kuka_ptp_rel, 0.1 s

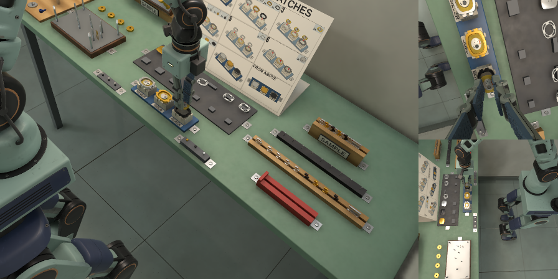R joints -8 28 -21 120 20 33 -119, 447 -72 902, 4 1 -100, 100 1 4, 17. Torso joints 370. Base. Camera -71 -538 1616, 51 36 -78, 67 -73 11

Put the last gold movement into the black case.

GRIP(13.2)
